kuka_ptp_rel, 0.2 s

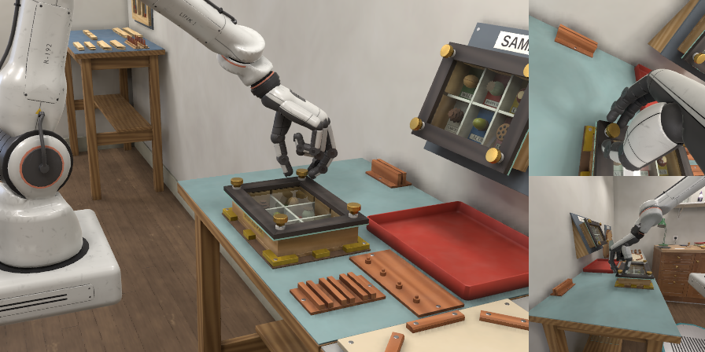R joints -15 7 117 -52 39 58, 619 81 93, -2 -2 -100, 93 -37 -1, 31, tips 21 40 176, 34 93 178, 9 93 178, -14 57 94, -30 56 84. Torso joints 469. Base. Camera 13 -1145 555, 37 87 -33, 92 -39 1

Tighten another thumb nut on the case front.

PTP_REL {A1 0.24, A2 -0.29, A3 0.31, A4 0.51, A5 -0.90, A6 -0.44}
